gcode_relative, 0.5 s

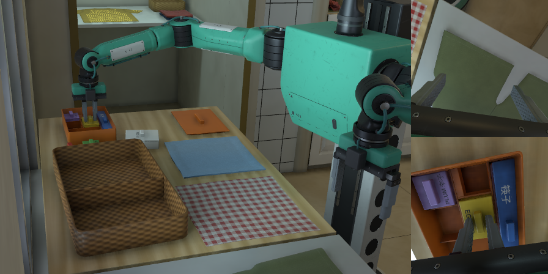R 571 -646 810, 0 -1 -100, -97 25 -1, 21. L 456 424 988, 0 0 -100, 0 100 0, 110. Base. Camera 1223 975 1490, -53 -75 -40, -82 56 4

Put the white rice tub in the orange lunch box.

T1 G91 G1 X-2.1 Y2.0 Z34.9
